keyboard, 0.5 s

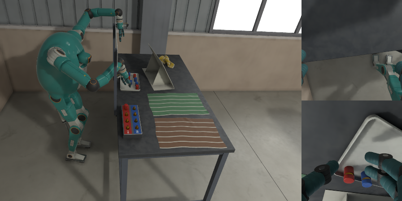R -104 992 1675, 29 93 22, -60 -1 80, 37, tips 0 -28 145, 12 27 146, -12 27 147. L -217 795 2218, 12 99 -1, -4 0 -100, 126, tips 0 75 145, 12 -74 147, -12 -74 147. Base. Camera 1060, 5 56 83, 100 -9 0

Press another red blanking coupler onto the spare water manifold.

R> d58 w29 i1 q14 l1 x1
